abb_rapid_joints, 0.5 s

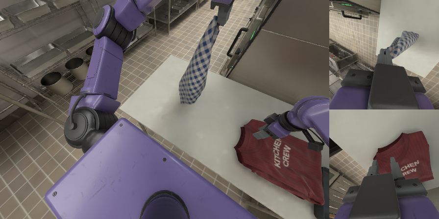R joints 77 58 106 113 -54 -120 23, 466 -228 193, 0 0 -100, 95 -32 0, 36. L joints 110 32 111 86 -50 -131 10, 566 137 500, 49 -4 -87, -87 -2 -49, 2. Torso joints 829. Base. Head 36 62. Camera 103 37 676, 38 28 -88, 59 -81 0
T_ROB_R: MoveAbsJ [77.2,58.3,105.7,113.0,-53.7,-119.7,22.8], vmax, fine, tool0;
T_ROB_R: g_MoveTo 36.3;
T_ROB_L: MoveAbsJ [110.4,32.5,111.5,86.4,-50.0,-131.2,10.4], vmax, fine, tool0;
T_ROB_L: g_MoveTo 1.8;
Set_torso [828.9];
Set_base [0.0,0.0,0.0];
Set_head [36.0,61.9];

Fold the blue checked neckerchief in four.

T_ROB_R: MoveAbsJ [76.3,59.4,106.7,113.7,-53.7,-120.0,23.0], vmax, fine, tool0;
T_ROB_L: MoveAbsJ [110.6,29.2,111.3,84.8,-51.0,-129.7,8.8], vmax, fine, tool0;
T_ROB_L: g_MoveTo 0.0;
Set_base [4.2,0.1,1.6];
Set_head [35.9,62.0];
